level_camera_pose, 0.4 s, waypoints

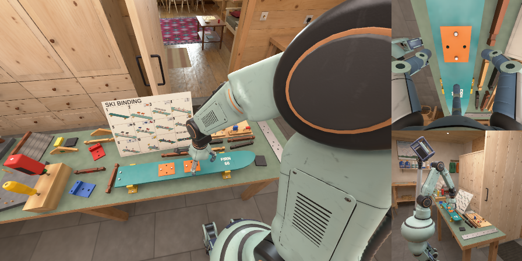R 15 584 281, 0 100 0, 38 0 92, 105, tips 0 -61 147, 52 30 147, -52 30 147. Base. Head -9 52. Camera 678, 0 78 62, 100 0 0
R504646320500600500538500592105t500500500i500500500m500500500 B500500500 E500500

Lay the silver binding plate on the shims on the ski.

R539641336500600500564500576118t500494500i506504500m494504500
